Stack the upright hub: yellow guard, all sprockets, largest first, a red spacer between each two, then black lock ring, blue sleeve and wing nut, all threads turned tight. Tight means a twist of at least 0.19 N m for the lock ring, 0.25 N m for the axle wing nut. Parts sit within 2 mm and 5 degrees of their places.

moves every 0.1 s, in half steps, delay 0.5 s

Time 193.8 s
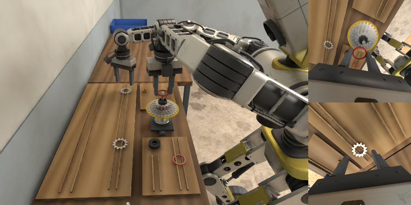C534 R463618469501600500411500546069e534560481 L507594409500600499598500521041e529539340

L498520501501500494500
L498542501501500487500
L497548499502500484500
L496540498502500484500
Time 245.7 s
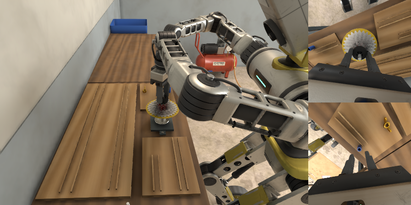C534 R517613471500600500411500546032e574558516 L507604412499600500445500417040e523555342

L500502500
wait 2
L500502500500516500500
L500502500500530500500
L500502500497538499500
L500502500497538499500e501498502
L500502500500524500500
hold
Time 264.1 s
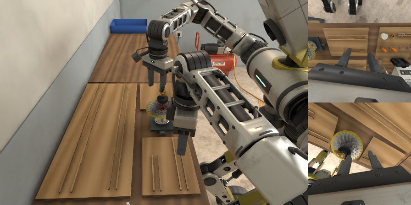C534 R504598423499600500426499567049e543538483 L516595345499600500481500402050e547556281

R463500467500480500500
R458500480500480500500
R458500502500482500500
R465500519498482501500
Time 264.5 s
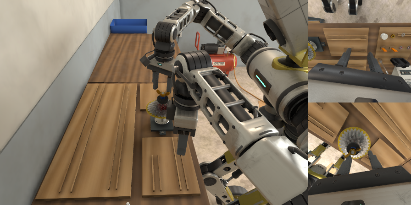C534 R505598416499600500417499556049e541537477 L517595345499600500481500402050e547557281

R479500533499480503500
R496500541501480502500
R511502538500480500500
R521502534500480500500e518496534
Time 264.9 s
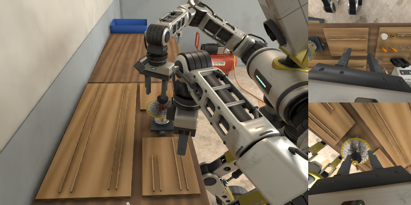C534 R498598410499600501409499542050e536540470 L517595345499600500481500402050e547557281

R534500518502480499500
R539500498500480500500
R534500479500480500500
R528500467502480499500
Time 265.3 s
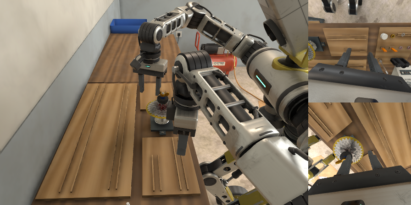C534 R495598417499600500404499526049e538542476 L516595345499600500481500402050e547557281

R514500464502484499500
R503500469500490500500
R509500482
R520500494499498498500
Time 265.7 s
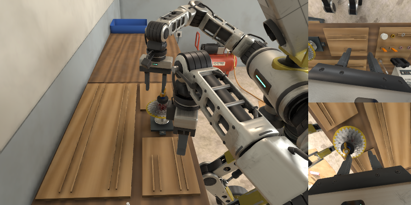C534 R502598418498600500401498511049e540541480 L516595345499600500481500402050e547557281

R514500503
R504500502
hold
hold
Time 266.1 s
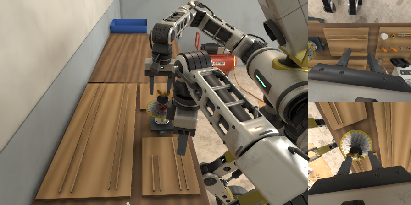C534 R504598412498600501400498503049e538541476 L516595345499600500481500402050e547557281

R500500500500500500473
hold
hold
hold
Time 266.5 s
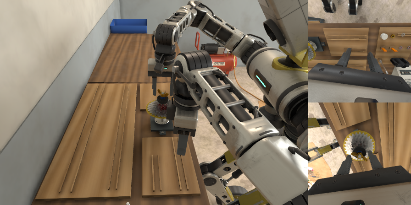C534 R507598412499600500400499502049e539541477 L516595345499600500481500402050e547557281

R500500500500518500500
R500500500500546500500e506484494
R500500500500564500500
R500500500498570501500
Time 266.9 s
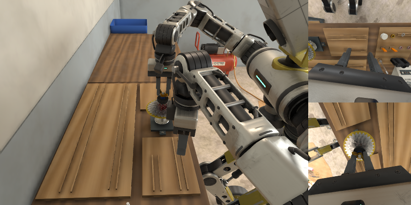C534 R507598412499600500400499502022e539541477 L516595345499600500481500402050e547557281

R500500500498572501500
R500500500500572500500e508482494
R500500500500564500500
R500500500498552501500
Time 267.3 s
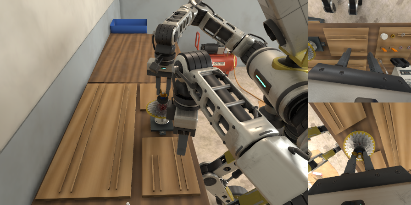C534 R507599412499600501405499532023e540538476 L516595345499600500481500402050e547557281

R500500500498544501500
R500500500500540500500
R500500500500540500500e506486494
R500500500500542500500
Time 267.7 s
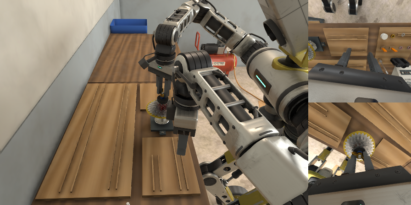C534 R507599412499600501434499575023e541535475 L516595345499600500481500402050e547557281

R500500500500542500500
R500500500498544501500
R500500500498534501500
R500500500500518500496
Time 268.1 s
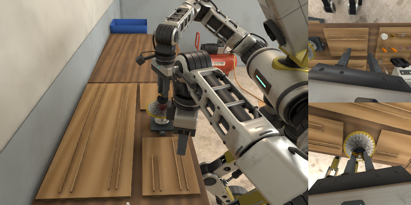C534 R507599412499600500464499593024e542533475 L516594345499600500481500402050e547557281

hold
hold
hold
hold
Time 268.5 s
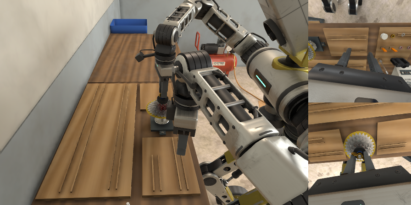C534 R507599412499600500487500599025e542532474 L516595345499600500481500402050e547557281

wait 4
R500500500500506500510
R500500500500506500508
hold
hold
R501490502
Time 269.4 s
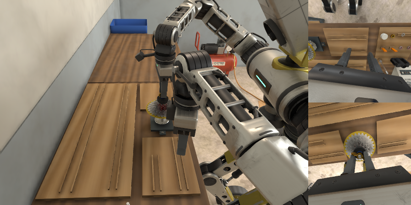C534 R507599412499600500488500599025e542532474 L516595345499600500481500402050e547557281

R502472503e512486499
R504456517500500500514e521482513
R508448540e529484533
R513446563e539488551
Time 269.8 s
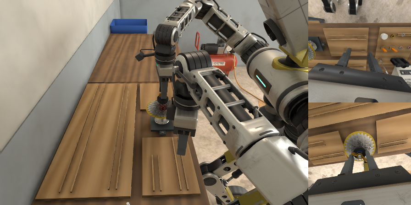C534 R507598412499600500490500600035e543532474 L516595345499600500481500402050e547557281

R520450576e545496559
R521456582e548502561
R521462585e549506559
R519472586e548512557
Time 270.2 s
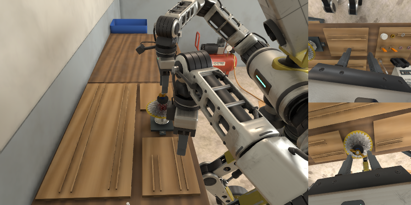C534 R508590417499600500491500600049e547529477 L516594345499600500481500402050e547556281

R519486586
R517500575
R513508556
R508508533
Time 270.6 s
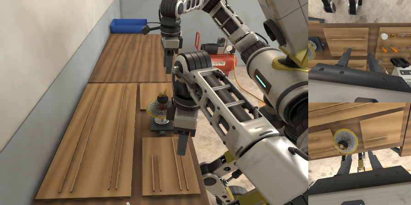C534 R512580435499600500490500600049e558529491 L516595345499600500481500402050e547557281

hold
hold
hold
R500500500
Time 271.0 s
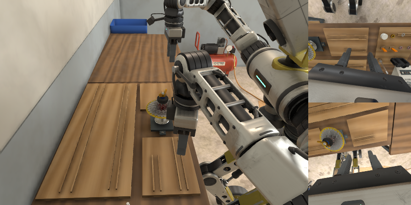C534 R516579452499600500491500600049e566534502 L516595345499600500481500402050e547557281

hold
hold
hold
hold
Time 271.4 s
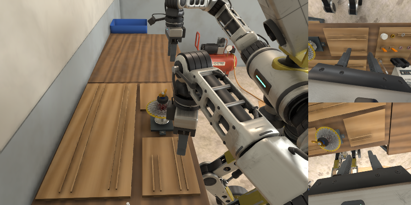C534 R516579452499600500490500600049e567535503 L516595345499600500481500402050e547557281

hold
hold
hold
hold
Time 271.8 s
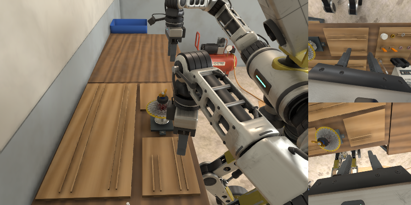C534 R516579452499600500491500600049e567535503 L516595345499600500481500402050e547557281

hold
hold
hold
hold
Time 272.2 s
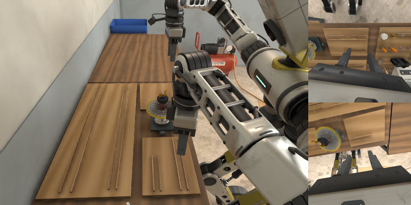C534 R516579452499600500491500600049e567535503 L516595345499600500481500402050e547557281

done
